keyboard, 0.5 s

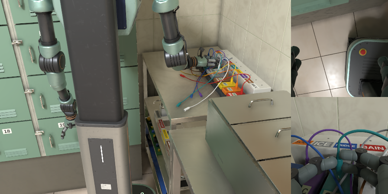R 392 670 1619, 91 9 41, 41 -1 -91, 4, tips 0 -12 130, 12 8 130, -12 10 131. L -431 1033 1396, -2 99 15, 99 3 -10, 126, tips 0 75 145, 12 -74 147, -12 -74 147. Base. Camera 1641, -1 49 87, 100 3 0

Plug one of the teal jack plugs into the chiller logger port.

R> d1 f13 w1 x3
